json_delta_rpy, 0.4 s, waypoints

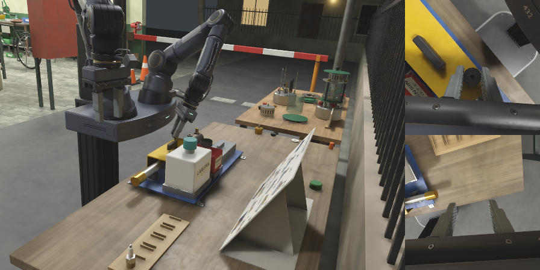R 351 -540 336, 0 0 -100, -17 -99 0, 48. L 285 -61 128, -29 -28 -91, -70 71 0, 25. Base. Camera 877 -1170 592, -37 86 -35, 91 41 7

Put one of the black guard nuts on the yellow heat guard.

{"right": {"position": {"x": 0.0, "y": 0.3, "z": 0.1}}, "left": {"position": {"x": 0.1, "y": 0.9, "z": -2.3}, "rotation": {"roll": 0.0, "pitch": -0.1, "yaw": 0.0}, "grip": 0.16}, "base": {"forward": 0.1, "left": 0.1, "turn_left": 0.0}}
